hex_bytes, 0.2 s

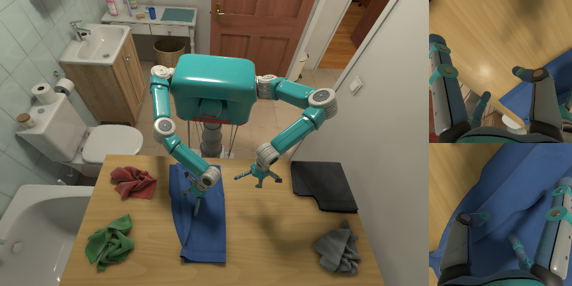R -70 1010 370, -42 91 -8, 89 43 18, 46, tips 0 -30 123, 96 0 109, 0 30 123, -96 0 108. L 231 880 411, 0 100 -1, 6 -1 -100, 56, tips 0 35 123, 96 0 108, 0 -35 123, -96 0 109. Base. Camera 1881, 4 82 57, 100 -4 0

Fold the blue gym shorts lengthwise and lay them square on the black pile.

803788833800800800A1E8008008008008008008008008008008008008008008008008008008D1800800800800800800800800800800800800800800800
